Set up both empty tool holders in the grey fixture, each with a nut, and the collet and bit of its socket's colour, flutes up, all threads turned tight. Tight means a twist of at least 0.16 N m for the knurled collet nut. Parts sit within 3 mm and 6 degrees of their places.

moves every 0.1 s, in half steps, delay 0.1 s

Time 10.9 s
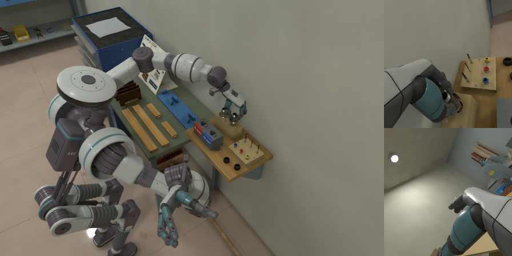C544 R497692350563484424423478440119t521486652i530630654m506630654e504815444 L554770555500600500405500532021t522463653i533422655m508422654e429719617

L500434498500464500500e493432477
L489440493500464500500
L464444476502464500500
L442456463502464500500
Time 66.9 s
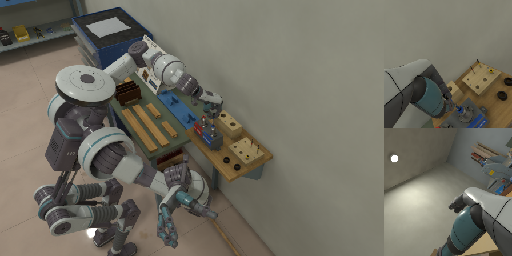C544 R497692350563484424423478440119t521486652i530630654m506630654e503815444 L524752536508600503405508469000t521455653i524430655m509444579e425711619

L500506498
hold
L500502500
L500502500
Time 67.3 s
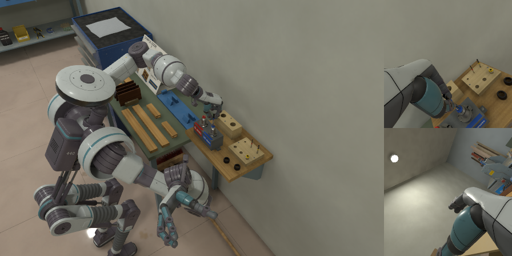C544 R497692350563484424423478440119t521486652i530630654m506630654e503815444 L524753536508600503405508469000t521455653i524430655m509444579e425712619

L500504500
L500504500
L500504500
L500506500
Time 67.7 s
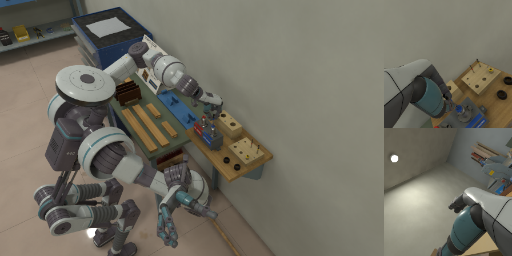C544 R497692350563484424423478440119t521486652i530630654m506630654e503815444 L524754536508600503405508469000t521455653i524430655m509444579e425712619

L500508500
L500510500
L500510502
L500512502
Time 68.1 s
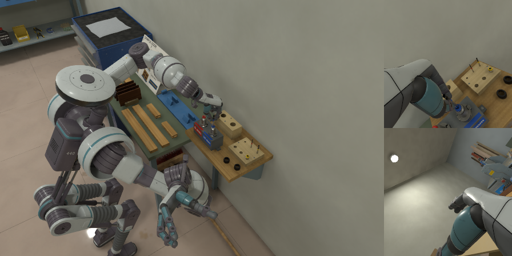C544 R497692350563484424423478440119t521486652i530630654m506630654e503815444 L524756536508600503405508470000t521455653i524430655m509444579e425713619

L500512500
L500512500
L500510500
L500510500
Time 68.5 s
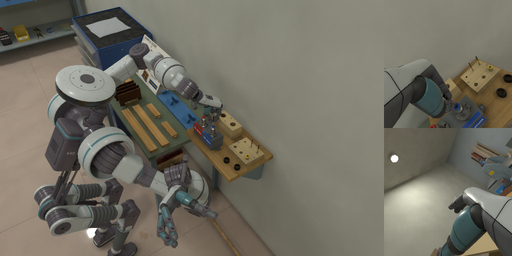C544 R497692350563484424423478440119t521486652i530630654m506630654e503815444 L524758536508600503405508470000t521455653i524430655m509444579e426715619

L498510500
L498512500
L500512500
L500510500
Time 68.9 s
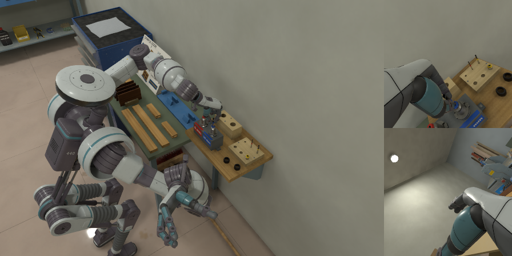C544 R497692350563484424423478440119t521486652i530630654m506630654e503815444 L524761536508600503405508469000t521455653i524430655m509444579e426716620

L500510500
L500512500e500500500
L500512500t502490498
L500510500
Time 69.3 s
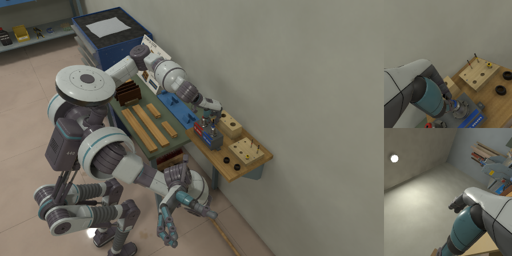C544 R497692350563484424423478440119t521486652i530630654m506630654e503815445 L524763536508600503405508470000t521455653i524430655m509444579e426717620

L500510500
hold
hold
hold
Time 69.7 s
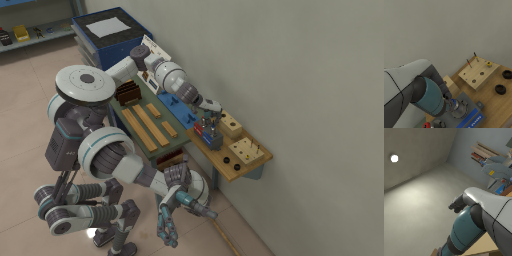C544 R497692350563484424423478440119t521486652i530630654m506630654e503815445 L524765536508600503405508470000t522455654i524430655m509444579e426718620

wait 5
Lt501493498i501508498
Lt500498499i500503499
L500500500500498500500t500501500i500499500
hold
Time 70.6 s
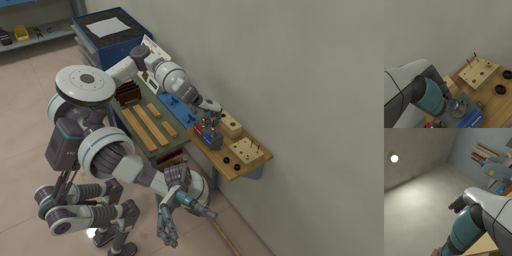C544 R497692350563484424423478440119t521486652i530630654m506630654e503815445 L524765536508600503405508469000t521455654i524430656m509444579e426718620

Li500499500
Lt500501500i500499500
Lt500503500i499497500
Lt500507499i499493499m500502503
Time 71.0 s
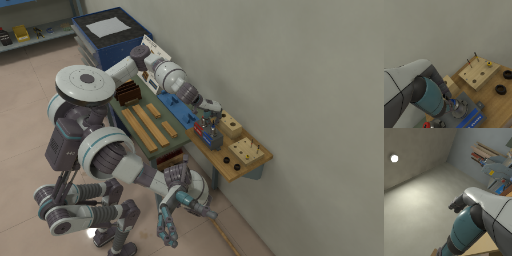C544 R497692350563484424423478440119t521486652i530630654m506630654e503815445 L524765536508600503405508469000t521456654i524428656m509444579e426718620

Lm500501504
L500484500t500504500m500501509
L500458500500502500500t500501500i500499500m500499506
L510438497500504500500m500500504
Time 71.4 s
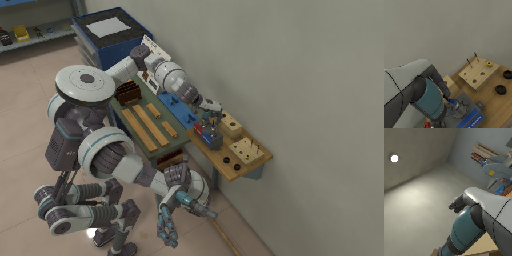C544 R497692350563484424423478440119t521486652i530630654m506630654e503815445 L524764536508600503405508469009t521463653i523421655m509445583e426717620

L529434491500504500500m499500503e508470479
L558456484500506500500m499500503e524482464
L585488475500508500500e540502452
L600518473500508500500m500500503e551520443
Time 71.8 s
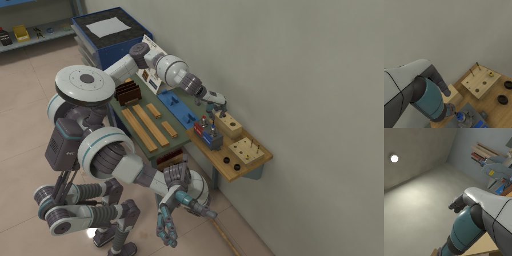C544 R496692350563484424423478440119t521486652i530630654m506630654e503815444 L530751534508600503404508472009t521463653i523421655m508445589e428712615

L602532471500508498500e549526443
L598542473498508498500e549532441
L595546474500508498500m500500502e547538441
L593554474500508496500m500500501e545540437
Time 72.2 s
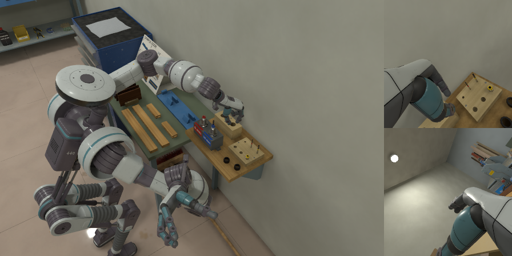C544 R497692350563484424423478440119t521486652i530630654m506630654e503815445 L552757528507600502403507478009t521463653i524421655m508445592e440717602

L591560474500508496500e541542436
L579560479500508496500
L564564483500508498500
L542548489
